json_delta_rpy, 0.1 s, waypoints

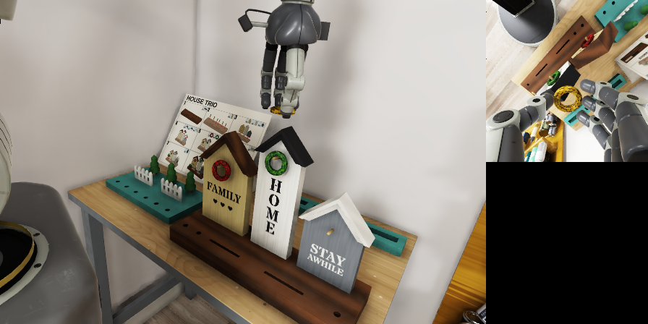R 567 109 380, 0 1 -100, 56 83 1, 47, tips 0 -34 175, 30 29 177, 0 36 178, -30 29 177. Base. Camera 122 -314 492, 59 71 -38, 79 -61 8

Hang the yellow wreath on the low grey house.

{"arm": {"position": {"x": -1.2, "y": 0.1, "z": 1.3}, "rotation": {"roll": 0.0, "pitch": -0.4, "yaw": 0.0}, "grip": 0.21, "thumb": {"thumb_x": 0.0, "thumb_y": 5.1, "thumb_z": -1.6}, "index": {"index_x": 0.0, "index_y": 0.7, "index_z": 0.1}, "middle": {"middle_x": 0.0, "middle_y": -9.7, "middle_z": -2.0}, "ring": {"ring_x": 0.0, "ring_y": 0.7, "ring_z": 0.1}}, "base": {"forward": -27.7, "left": 0.0, "turn_left": 0.0}}
